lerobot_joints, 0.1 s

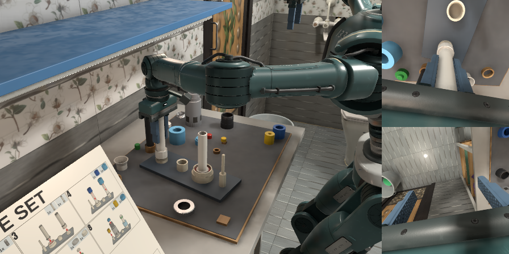R joints 138 70 -100 120 -57 111 -125, 309 -298 1191, 0 0 -100, 0 100 0, 110. L joints 95 45 -103 80 -85 81 -155, 539 283 953, 0 0 -100, 16 99 0, 25. Torso joints 413. Base. Camera 67 1016 1427, 40 -79 -46, -89 -45 -1
{"right_j1.pos": 138.0, "right_j2.pos": 69.8, "right_j3.pos": -100.2, "right_j4.pos": 119.7, "right_j5.pos": -57.1, "right_j6.pos": 111.5, "right_j7.pos": -125.2, "right_grip.pos": 100, "left_j1.pos": 95.1, "left_j2.pos": 45.0, "left_j3.pos": -102.9, "left_j4.pos": 80.1, "left_j5.pos": -84.8, "left_j6.pos": 81.4, "left_j7.pos": -155.0, "left_grip.pos": 23, "t1.pos": 412.7, "forward.pos": 0.0, "left.pos": 0.0, "turn_left.pos": 0.0}

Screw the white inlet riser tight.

{"right_j1.pos": 138.0, "right_j2.pos": 69.8, "right_j3.pos": -100.2, "right_j4.pos": 119.7, "right_j5.pos": -57.2, "right_j6.pos": 111.5, "right_j7.pos": -125.2, "right_grip.pos": 100, "left_j1.pos": 94.6, "left_j2.pos": 44.7, "left_j3.pos": -102.2, "left_j4.pos": 79.2, "left_j5.pos": -84.3, "left_j6.pos": 82.3, "left_j7.pos": -164.6, "left_grip.pos": 14, "t1.pos": 412.8, "forward.pos": 0.0, "left.pos": 0.0, "turn_left.pos": 0.0}
